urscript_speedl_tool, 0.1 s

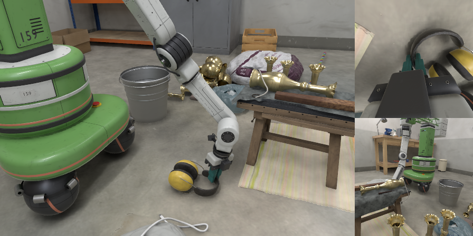R 112 716 831, -20 98 7, -84 -14 -52, 12. Camera 739, -2 47 88, 100 4 0

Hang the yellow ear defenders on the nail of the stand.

speedl(in_tool([0.000, 0.000, 0.000, 0.00, 0.00, 0.00]), a=5)
rq_move(254)
